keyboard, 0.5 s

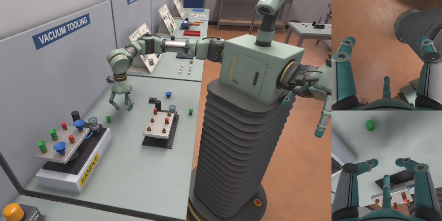R -201 586 871, 1 100 0, 92 -1 39, 46, tips 0 -31 146, 27 16 147, -27 15 147. L 424 355 489, 0 100 0, -62 0 78, 142, tips 0 82 147, 71 -41 147, -71 -41 147. Base. Camera 700, 0 57 82, 100 -1 0

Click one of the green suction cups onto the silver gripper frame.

R> a64 f32 w12
